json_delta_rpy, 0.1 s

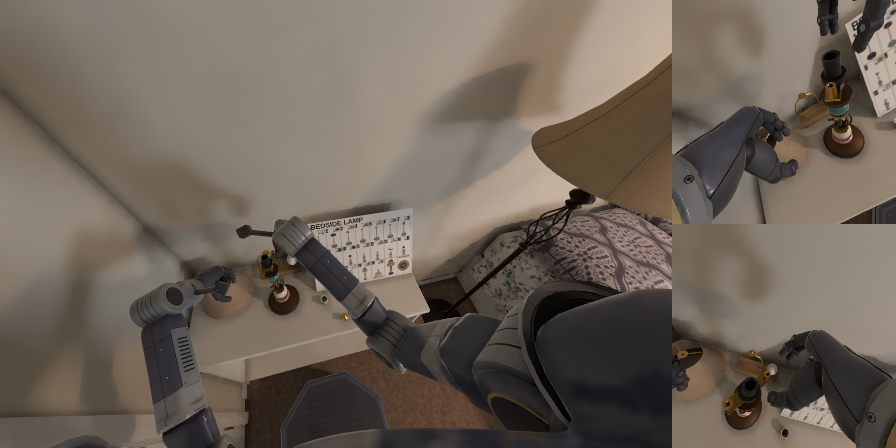R 522 67 331, 4 30 -95, 99 -14 0, 58, tips 14 10 125, 24 83 125, 7 83 126, -10 41 64, -22 40 58. L 450 231 259, -1 -15 -99, -100 6 0, 39, tips 15 -21 124, 24 -75 125, 6 -74 125, -10 -41 65, -21 -39 59. Base. Camera 108 -17 902, 62 -15 -77, -23 -97 0

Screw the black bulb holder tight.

{"right": {"position": {"x": -3.2, "y": -2.2, "z": -10.8}, "rotation": {"roll": 4.1, "pitch": -0.6, "yaw": -0.2}, "grip": 0.60}, "left": {"position": {"x": -2.0, "y": -8.4, "z": 6.6}, "rotation": {"roll": 0.7, "pitch": 0.1, "yaw": 3.7}, "grip": 0.47}}
